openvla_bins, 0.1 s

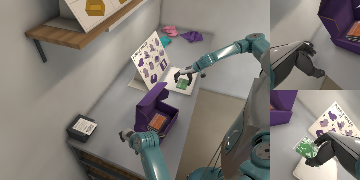R 317 -50 1180, 0 72 69, -92 -28 29, 64, tips 15 8 125, 21 87 126, 4 87 125. L -18 251 807, -1 71 71, 64 54 -54, 70, tips 15 -5 124, 21 -89 125, 4 -89 125. Base. Camera 1667, -2 -73 -68

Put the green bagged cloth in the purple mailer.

127 140 114 128 126 126 165 128 128 128 128 128 128 128 128 128 128 128 128 128 128 128 185 128 128 128 128 128 128 128 128 128 128 128 128
